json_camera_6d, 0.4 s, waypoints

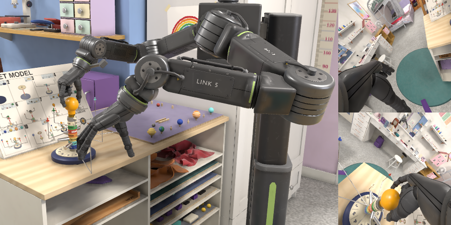R -326 -34 1313, -2 96 27, -76 16 -63, 33, tips 2 6 105, 22 67 105, 5 38 59, -8 35 52, -18 34 48. L -130 84 831, -2 96 27, 100 1 4, 81, tips 13 10 103, 18 -89 104, 3 -90 105, -11 -90 102, -24 -88 86. Base. Camera 525, 2 -96 -27
{"right": {"position": [-0.326, -0.034, 1.313], "rotation": [0.649, 0.220, -0.729, -0.761, 0.159, -0.629], "gripper": 0.033, "thumb": [0.002, 0.006, 0.105], "index": [0.022, 0.067, 0.105], "middle": [0.005, 0.038, 0.059], "ring": [-0.008, 0.035, 0.052], "little": [-0.018, 0.034, 0.048]}, "left": {"position": [-0.130, 0.084, 0.831], "rotation": [-0.035, -0.271, 0.962, 0.999, 0.012, 0.040], "gripper": 0.081, "thumb": [0.013, 0.010, 0.103], "index": [0.018, -0.089, 0.104], "middle": [0.003, -0.090, 0.105], "ring": [-0.011, -0.090, 0.102], "little": [-0.024, -0.088, 0.086]}, "base": [0.000, 0.000, 0.000]}

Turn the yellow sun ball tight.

{"right": {"position": [-0.326, -0.034, 1.313], "rotation": [0.649, 0.220, -0.729, -0.761, 0.158, -0.629], "gripper": 0.004, "thumb": [-0.002, 0.024, 0.105], "index": [0.026, 0.050, 0.104], "middle": [0.005, 0.038, 0.059], "ring": [-0.008, 0.035, 0.051], "little": [-0.018, 0.034, 0.047]}, "left": {"position": [-0.130, 0.084, 0.831], "rotation": [-0.035, -0.270, 0.962, 0.999, 0.014, 0.040], "gripper": 0.081, "thumb": [0.013, 0.010, 0.103], "index": [0.018, -0.089, 0.104], "middle": [0.003, -0.090, 0.105], "ring": [-0.011, -0.090, 0.102], "little": [-0.024, -0.088, 0.086]}, "base": [0.000, 0.000, 0.000]}
